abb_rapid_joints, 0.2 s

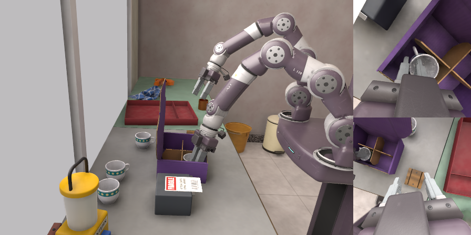R joints 17 4 23 99 32 39 -71, 490 -243 236, 40 23 -89, 51 -86 1, 60. L joints -21 32 22 96 -42 23 90, 497 80 52, 29 17 -94, 51 -86 0, 19. Torso joints 618. Base. Camera 548 954 566, 3 -93 -36, -100 -6 6
T_ROB_R: MoveAbsJ [17.2,4.3,22.9,98.6,32.5,39.4,-70.9], vmax, fine, tool0;
T_ROB_R: g_MoveTo 59.8;
T_ROB_L: MoveAbsJ [-21.4,32.5,21.5,96.0,-41.5,23.0,89.8], vmax, fine, tool0;
T_ROB_L: g_MoveTo 19.0;
Set_torso [617.8];
Set_base [0.0,0.0,0.0];

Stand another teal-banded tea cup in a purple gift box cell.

T_ROB_R: MoveAbsJ [17.2,4.2,22.9,98.7,32.5,39.4,-71.0], vmax, fine, tool0;
T_ROB_L: MoveAbsJ [-21.4,31.1,20.2,97.1,-39.4,24.1,87.5], vmax, fine, tool0;
Set_base [0.1,-0.1,0.0];
